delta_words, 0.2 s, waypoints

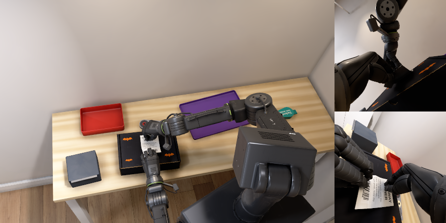R -28 1151 625, -10 99 4, -92 -11 37, 0, tips 12 34 105, 18 42 105, 3 41 105, -10 42 102, -23 44 92. L -13 1144 558, -18 53 83, 11 85 -52, 0, tips 11 -35 104, 16 -42 105, 4 -43 105, -10 -38 101, -23 -40 92. Base. Camera 2054, 4 83 55, 100 -4 0

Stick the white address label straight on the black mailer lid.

R right 7 down 6 near 9t501504499i500497499m500499499r500500500 L left 1 down 11 away 2t503485494i500509497m500507496r500500500l500500500 B500500500
